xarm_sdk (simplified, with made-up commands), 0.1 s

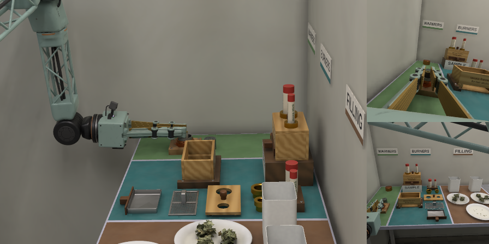R 769 -449 62, 6 -100 -7, -100 -6 0, 17. Camera -986 -636 706, 94 9 -33, 8 -100 -5
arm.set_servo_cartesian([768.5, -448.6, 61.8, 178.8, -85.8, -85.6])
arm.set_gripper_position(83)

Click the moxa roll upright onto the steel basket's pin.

arm.set_servo_cartesian([769.5, -448.8, 61.8, 179.1, -85.8, -85.9])
arm.set_gripper_position(132)
